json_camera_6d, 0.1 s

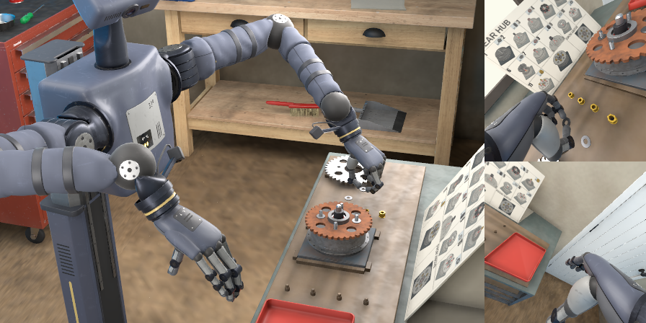R -62 189 1166, 4 88 48, 91 17 -38, 96, tips 15 -12 123, 21 106 124, 4 106 125, -13 107 122, -28 104 102. L 304 73 1774, 4 88 48, -73 -30 62, 6, tips 17 -32 107, 18 -61 108, 7 -45 64, -10 -42 57, -21 -41 52. Base. Camera 1826, -4 -88 -48
{"right": {"position": [-0.062, 0.189, 1.166], "rotation": [0.417, -0.448, 0.791, 0.908, 0.170, -0.383], "gripper": 0.096, "thumb": [0.015, -0.012, 0.123], "index": [0.021, 0.106, 0.124], "middle": [0.004, 0.106, 0.125], "ring": [-0.013, 0.107, 0.122], "little": [-0.028, 0.104, 0.102]}, "left": {"position": [0.304, 0.073, 1.774], "rotation": [-0.684, 0.371, -0.628, -0.728, -0.299, 0.617], "gripper": 0.006, "thumb": [0.017, -0.032, 0.107], "index": [0.018, -0.061, 0.108], "middle": [0.007, -0.045, 0.064], "ring": [-0.010, -0.042, 0.057], "little": [-0.021, -0.041, 0.052]}, "base": [0.000, 0.000, 0.000]}

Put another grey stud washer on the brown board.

{"right": {"position": [-0.062, 0.190, 1.165], "rotation": [0.417, -0.449, 0.790, 0.908, 0.171, -0.382], "gripper": 0.096, "thumb": [0.015, -0.012, 0.123], "index": [0.021, 0.106, 0.124], "middle": [0.004, 0.106, 0.125], "ring": [-0.013, 0.107, 0.122], "little": [-0.028, 0.104, 0.102]}, "left": {"position": [0.307, 0.091, 1.789], "rotation": [-0.683, 0.373, -0.627, -0.729, -0.299, 0.616], "gripper": 0.003, "thumb": [0.017, -0.033, 0.105], "index": [0.019, -0.057, 0.106], "middle": [0.007, -0.045, 0.065], "ring": [-0.010, -0.042, 0.057], "little": [-0.021, -0.041, 0.053]}, "base": [0.000, 0.000, 0.000]}
